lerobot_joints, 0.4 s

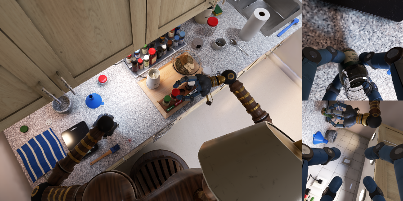R joints 93 49 -99 120 125 -68 -48, 488 -157 317, 0 99 -15, 41 14 90, 67, tips 0 -43 179, 43 0 179, 0 43 179, -43 0 179. L joints 85 54 -118 137 31 -100 -49, 457 294 82, 22 14 -97, 22 96 18, 41, tips 0 29 178, 32 0 178, 0 -31 178, -27 0 178. Torso joints 523. Base. Camera 131 127 1333, 32 -12 -94, -25 -97 3
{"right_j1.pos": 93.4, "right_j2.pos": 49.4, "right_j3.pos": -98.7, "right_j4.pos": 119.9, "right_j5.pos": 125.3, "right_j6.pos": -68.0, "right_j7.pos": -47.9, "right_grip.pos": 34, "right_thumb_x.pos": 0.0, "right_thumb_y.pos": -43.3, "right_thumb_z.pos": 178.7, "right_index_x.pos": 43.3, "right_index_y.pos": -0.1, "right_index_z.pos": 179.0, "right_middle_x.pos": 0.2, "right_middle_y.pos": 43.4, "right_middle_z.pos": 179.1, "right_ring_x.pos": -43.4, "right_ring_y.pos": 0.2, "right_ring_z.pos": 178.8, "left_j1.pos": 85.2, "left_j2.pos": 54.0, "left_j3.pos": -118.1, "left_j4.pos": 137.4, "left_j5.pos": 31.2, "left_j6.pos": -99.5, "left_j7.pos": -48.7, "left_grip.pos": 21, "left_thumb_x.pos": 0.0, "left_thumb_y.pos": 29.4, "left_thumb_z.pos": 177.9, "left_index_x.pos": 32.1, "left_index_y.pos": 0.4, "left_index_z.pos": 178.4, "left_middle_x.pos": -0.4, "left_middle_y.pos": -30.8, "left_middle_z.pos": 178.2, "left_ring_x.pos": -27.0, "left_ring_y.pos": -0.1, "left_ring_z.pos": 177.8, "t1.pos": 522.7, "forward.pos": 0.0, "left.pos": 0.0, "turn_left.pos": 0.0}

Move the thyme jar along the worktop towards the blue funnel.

{"right_j1.pos": 96.9, "right_j2.pos": 43.8, "right_j3.pos": -101.4, "right_j4.pos": 119.5, "right_j5.pos": 128.8, "right_j6.pos": -68.7, "right_j7.pos": -51.0, "right_grip.pos": 34, "right_thumb_x.pos": 0.0, "right_thumb_y.pos": -43.3, "right_thumb_z.pos": 178.7, "right_index_x.pos": 43.4, "right_index_y.pos": -0.1, "right_index_z.pos": 179.0, "right_middle_x.pos": 0.2, "right_middle_y.pos": 43.5, "right_middle_z.pos": 179.0, "right_ring_x.pos": -43.5, "right_ring_y.pos": 0.2, "right_ring_z.pos": 178.7, "left_j1.pos": 84.4, "left_j2.pos": 52.6, "left_j3.pos": -121.4, "left_j4.pos": 136.1, "left_j5.pos": 28.3, "left_j6.pos": -98.1, "left_j7.pos": -47.0, "left_grip.pos": 13, "left_thumb_x.pos": 0.0, "left_thumb_y.pos": 14.7, "left_thumb_z.pos": 170.7, "left_index_x.pos": 8.3, "left_index_y.pos": 0.2, "left_index_z.pos": 166.8, "left_middle_x.pos": 1.5, "left_middle_y.pos": -7.7, "left_middle_z.pos": 166.3, "left_ring_x.pos": -7.9, "left_ring_y.pos": 0.1, "left_ring_z.pos": 168.7, "t1.pos": 523.0, "forward.pos": 0.0, "left.pos": 0.2, "turn_left.pos": 0.0}
